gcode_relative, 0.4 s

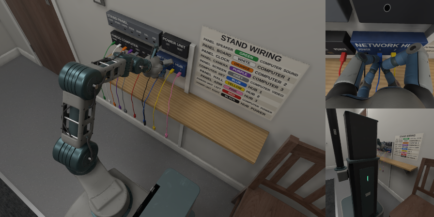R 266 -622 926, -2 -76 -65, -72 46 -52, 9, tips 0 -14 157, 21 0 125, 0 14 160, -15 0 160. Base. Camera -220 66 1693, 35 -50 -80, -82 -58 0

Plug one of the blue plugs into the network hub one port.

G91 G1 X-1.5 Y-8.8 Z-0.3 A0.0 B0.0 C0.0 S0.0
